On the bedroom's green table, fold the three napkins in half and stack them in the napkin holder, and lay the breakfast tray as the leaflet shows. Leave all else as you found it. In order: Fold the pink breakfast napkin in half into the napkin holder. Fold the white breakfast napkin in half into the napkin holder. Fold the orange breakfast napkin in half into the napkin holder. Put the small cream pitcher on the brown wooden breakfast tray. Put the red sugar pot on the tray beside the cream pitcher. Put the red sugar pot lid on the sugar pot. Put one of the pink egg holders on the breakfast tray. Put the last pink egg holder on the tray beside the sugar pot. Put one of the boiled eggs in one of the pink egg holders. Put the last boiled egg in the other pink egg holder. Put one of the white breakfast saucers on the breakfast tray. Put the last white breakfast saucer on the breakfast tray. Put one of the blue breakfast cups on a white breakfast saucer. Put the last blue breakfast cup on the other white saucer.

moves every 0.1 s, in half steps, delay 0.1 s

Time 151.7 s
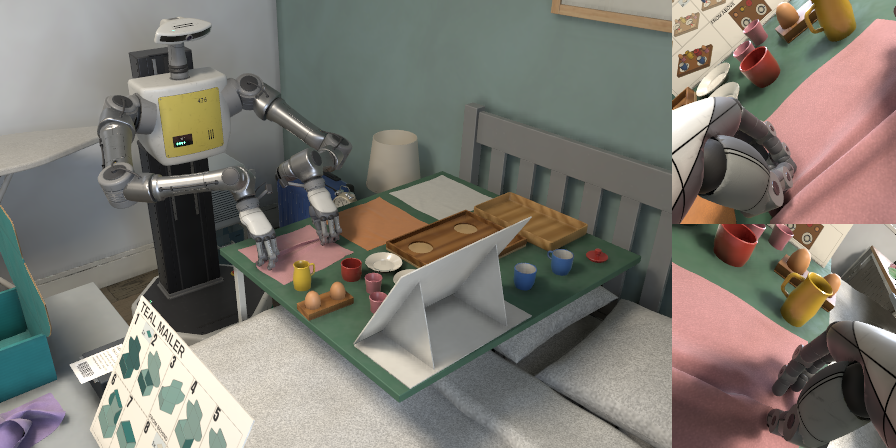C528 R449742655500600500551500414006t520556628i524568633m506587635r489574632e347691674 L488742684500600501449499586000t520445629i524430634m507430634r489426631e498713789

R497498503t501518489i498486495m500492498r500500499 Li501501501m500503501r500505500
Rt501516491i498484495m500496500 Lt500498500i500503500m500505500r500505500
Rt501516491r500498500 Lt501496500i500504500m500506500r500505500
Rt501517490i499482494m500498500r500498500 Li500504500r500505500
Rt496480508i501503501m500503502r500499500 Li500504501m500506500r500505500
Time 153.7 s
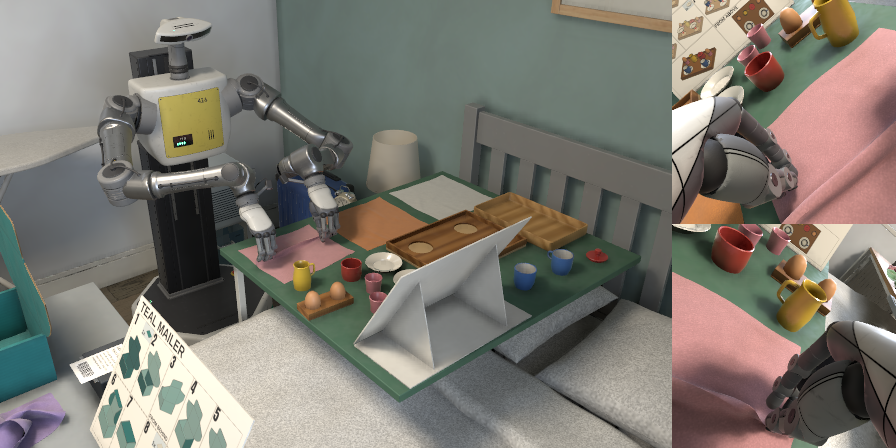C528 R449738655500600500551500414007t517539635i525562635m506563635r489563631e347688674 L488738684500600501449499586000t519446632i524435635m506441632r489436631e499711788

R497488503t498489500i500511500m500511500r500511500 L494486509t495532502i501482501m500482502r500489500
R497490505t498489500i500511500m500511500r500511500 L491488510m500490501r500492500
R497492505t498489500i500511500m500511500r500511500 L491492510
R497494505t499491500i500509500m500509500r500509500 L494496509t500501500
L496498507
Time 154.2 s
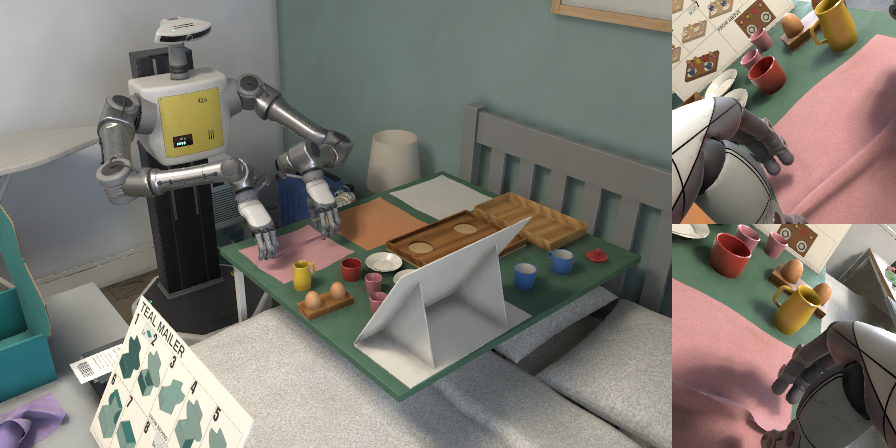C528 R448735656500600500551500414042t514522634i525580635m506580635r489580631e347687673 L487736686500600501449499586050t513483634i525416636m507417636r489416631e500711789

hold
hold
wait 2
R499500502
R501502502500498500500 L499500502502498501500
R505506505502496501500 L501506504503496503500
